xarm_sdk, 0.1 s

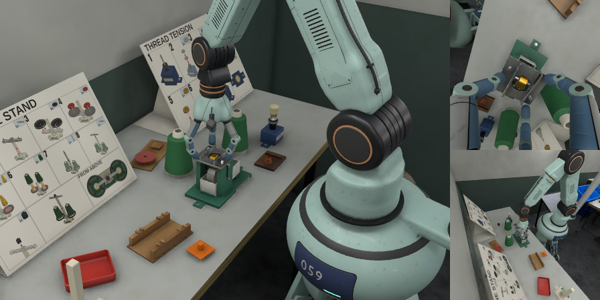R -4 -385 119, 0 1 -100, 23 -97 -1, 74, tips 0 -46 147, 37 23 147, -39 24 147. Base. Camera 806 410 808, -63 -58 -52, -69 72 3
arm.set_servo_cartesian([-3.9, -385.0, 118.6, -179.3, -0.3, 13.1])
arm.set_gripper_position(440)
arm.move_thumb(0.0, -45.7, 147.1)
arm.move_index(36.7, 23.0, 146.8)
arm.move_middle(-38.6, 23.8, 147.0)
base.move(0.0, 0.0, 0.0)

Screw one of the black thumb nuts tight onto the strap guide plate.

arm.set_servo_cartesian([-3.9, -383.6, 123.6, -179.3, -0.3, 13.1])
arm.set_gripper_position(430)
arm.move_thumb(0.0, -43.9, 146.9)
arm.move_index(36.8, 21.6, 146.9)
arm.move_middle(-37.6, 21.8, 147.0)
